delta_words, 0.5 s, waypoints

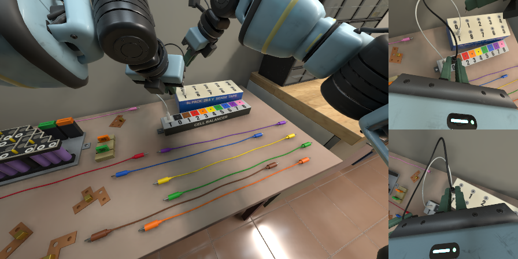R -29 165 495, -53 77 35, 56 2 83, 11. L -69 188 356, 9 76 64, 99 1 -15, 11. Base. Camera 1170, 0 70 72, 100 0 0

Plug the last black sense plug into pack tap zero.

R left 16 down 53 away 37 tipaway 4 ccw 3 tipleft 4 close 11 L right 8 down 67 away 21 tipaway 5 ccw 1 tipright 1 close 11 B500500500
